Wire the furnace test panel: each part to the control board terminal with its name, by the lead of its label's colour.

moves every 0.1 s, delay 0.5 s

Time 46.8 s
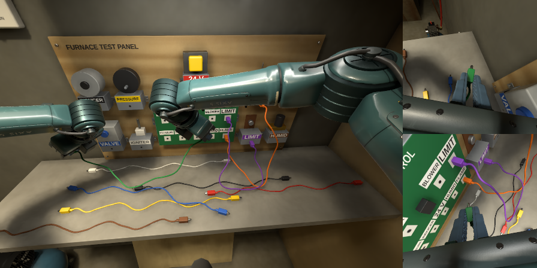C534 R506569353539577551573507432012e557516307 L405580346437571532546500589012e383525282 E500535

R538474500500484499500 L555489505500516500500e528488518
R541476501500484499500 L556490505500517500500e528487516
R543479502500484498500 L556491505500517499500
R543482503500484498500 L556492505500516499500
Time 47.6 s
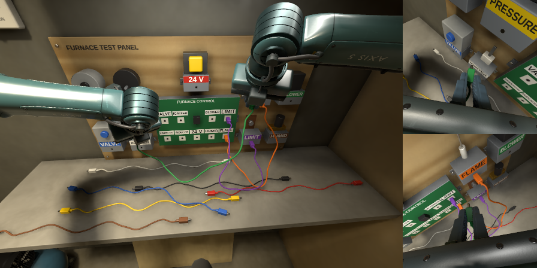C534 R538544352512577563597503477012e601509289 L453570350461571558583500556012e404516297 E500535

R541512513500492499500 L556498508500514499500
R535520516500495499500 L554500510500513500500
R524527518500497499500 L547504513500511500500
R514529518 L538507516500509500500
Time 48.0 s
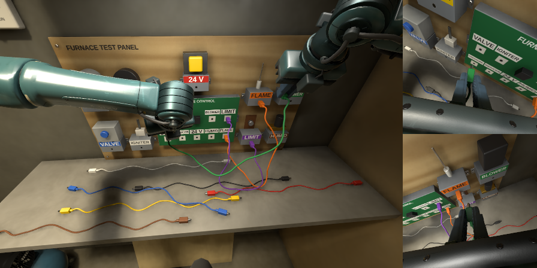C534 R557539354500578563600502499012e616517276 L478567352475571566594500535012e419515303 E500535

R506525516 L526509517500506500500
R502518512 L515509515501504499500
R500509506 L506505509
L501501503
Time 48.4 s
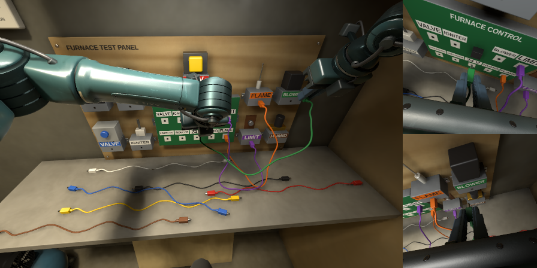C534 R572547361494578562600501508012e622525271 L501567357488572569599500516012e434516307 E500535

R500500500
hold
hold
hold
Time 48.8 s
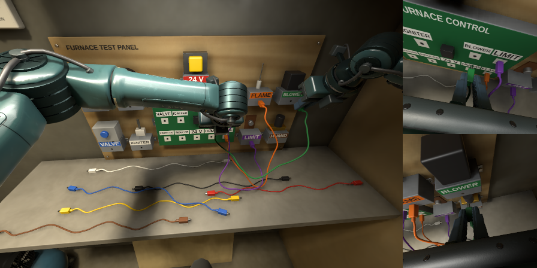C534 R574556366494578563600501508012e622527272 L509570363494571570600499510012e440520308 E500535

R497496504e497494503 L499499505500501501500
R494493508500501499500 L499499509501501501500
R495494509 L499500510
R498500509 L499501510
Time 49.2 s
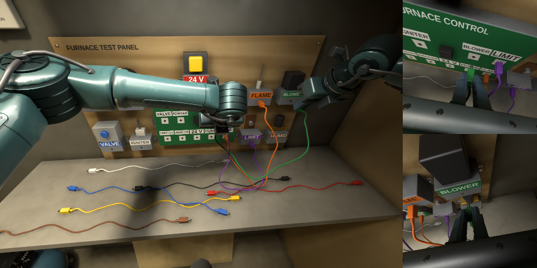C534 R574556367494578563600501508012e622527272 L509570363494571570600499510012e440520308 E500535

R499501509 L500501510
R499501510 L500501510
R500500512501500500500 L499501512
R500500515 L498500515
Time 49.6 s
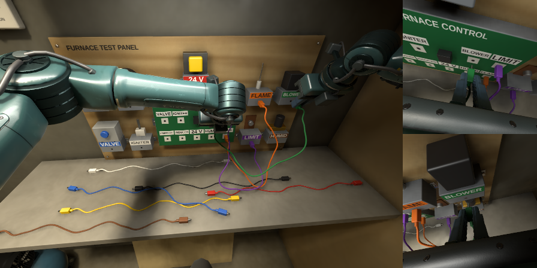C534 R572554369496578563600500507012e620525275 L509570366494571571600500509012e441520308 E500535

hold
R500500512 L498501513
hold
hold
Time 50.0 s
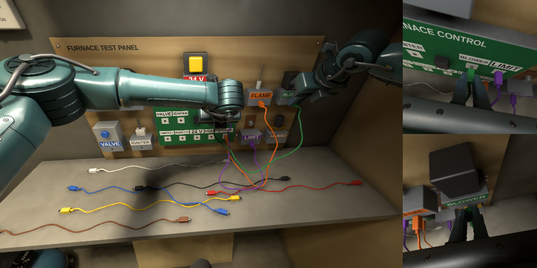C534 R572554373496578562600500507012e618525279 L509570369494571570600500509012e442521309 E500535

hold
R501500503 L499501503
R501500499 L500501499
R501500498 L500501498
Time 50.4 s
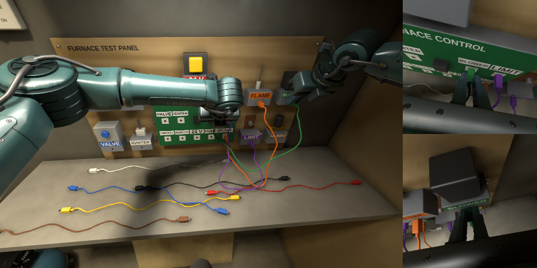C534 R572554374495579562600500508012e617525280 L509570371494571570600500509012e442521309 E500535

hold
hold
hold
R501500498500500500510 L499500498499500501510
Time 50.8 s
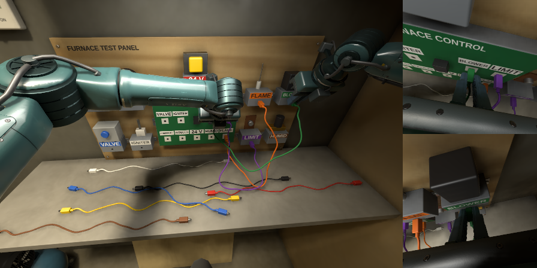C534 R572554373495578563600500508012e618525278 L509570370494570571600500509012e441521308 E500535

R501500498500500500508 L499500498499500501508
L500500498
hold
R500497496 L501497495500498500500
R501492489 L501492485500496500500
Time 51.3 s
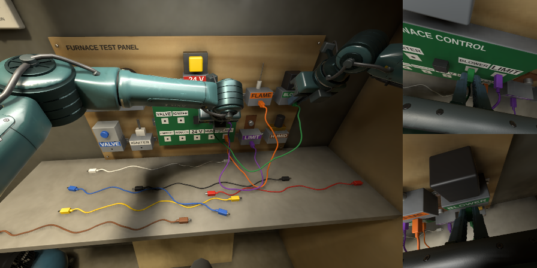C534 R572554373495577563600500508013e618525277 L509570370494570571600500509012e441521308 E500535

R501484481 L502481477500492499500
R502478474 L502468475500487499500
R503478470 L495465476500484500500
R504483468 L482471479500482501500
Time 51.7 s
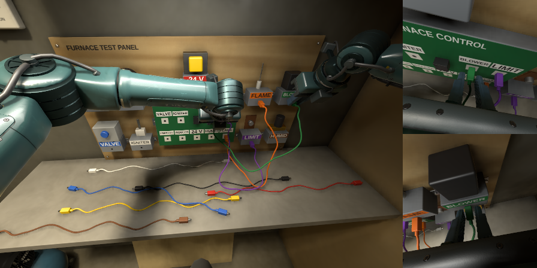C534 R572554372495577563600500508020e619525277 L509570369493571570600501509020e442520308 E500535

R503493469 L471483482500481500500
R503505471 L464497484500481500500
R503516475500502500500 L461507485500481500500e487488495
R503524480500505500500 L462511486500481500500e490482491
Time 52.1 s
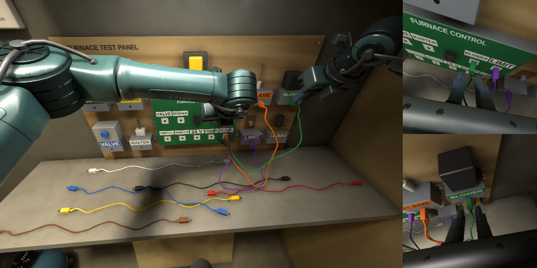C534 R573546363495577563600500508020e622524270 L509560359483571569597500524020e446513306 E500535

R503528484500509501500e505507488 L463513487500481500500e492482490
R502528488501512501500 L464515488500482501500e493486492
R502528490502515501500 L464515488500482500500e493490494
R502530491502516501500 L465516488500481500500e493492495
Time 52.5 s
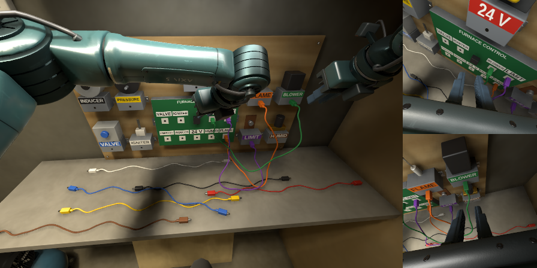C534 R574545350495577564600500507020e627527261 L496555351465571561587500550020e441508304 E500535

R502531492502517501514 L466517488500481500500e492498499
R502531493502518501500 L467518489499482500500e488505502
R501531494502518501500 L468520489499482500500
R501530495502518501500 L470521489500482500500
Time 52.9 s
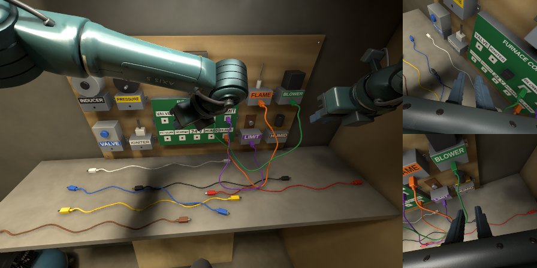C534 R576557343505576565600501492020e629530258 L480561345448570549569500572020e438501300 E500535

R501530495502518502500 L473524490500483500500
R502531496502519502500 L476529491500484500500
R502533496502519501500 L483534493500484500500
R501535497502518501500 L491540496500483500500
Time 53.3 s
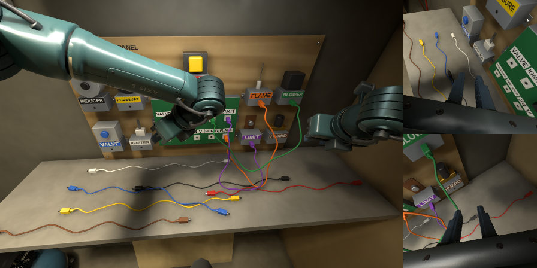C534 R577571340521574564594502466034e627532263 L465569340437571532546501589020e433503300 E500535

R501535497502517501500 L497543498500484500500
R501535498502515501500 L500544499500485500500
R500531498501511501500 L500538499500488500500
R500524499500505501500 L500529499500493500500
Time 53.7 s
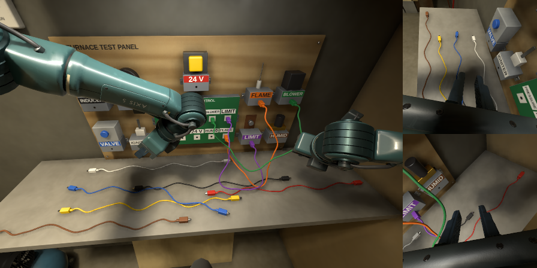C534 R578584338538572558581505441034e623535273 L454580336431570515522500598020e429510303 E500535

R500514499e496503504 L501517499501497500500
L500507500
R500501500
L500500500
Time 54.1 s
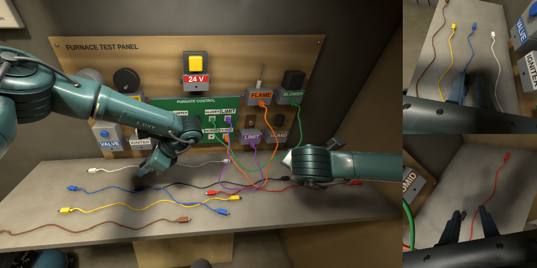C534 R578599337550570550564508424034e617541281 L452599335429570498498501600020e433524308 E500535

hold
hold
R499504506500496500500 L496504502500499500500
R497509513500493500500 L492508503500498500500
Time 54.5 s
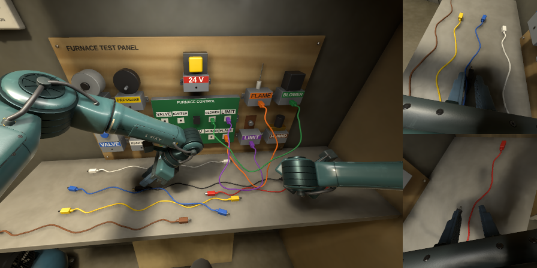C534 R578605337551570549562509422034e616542282 L452606335429570495493500600020e434527309 E500535

R493512520500493500500 L488512503500497499500
R491511523500494500500 L486514502
R493512517500496500500 L488514501
R496513508 L494512500
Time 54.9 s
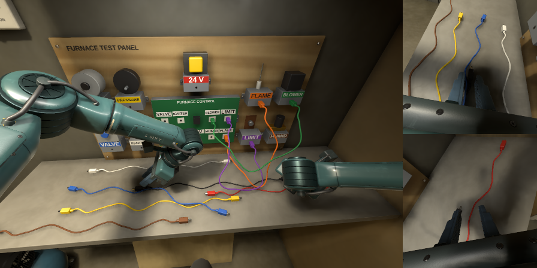C534 R578606338550570550564508424034e616543282 L452606335429570495492500600020e434528310 E500535

R498514502 L497510500
R500513500 L498509500
R500508500
hold
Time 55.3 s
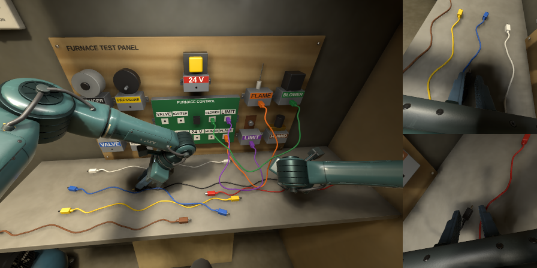C534 R575611346546571554571508430034e614544286 L446612336430571492490500599020e431531309 E500535

hold
R500500500500500500466 L500500500500500500480
hold
hold
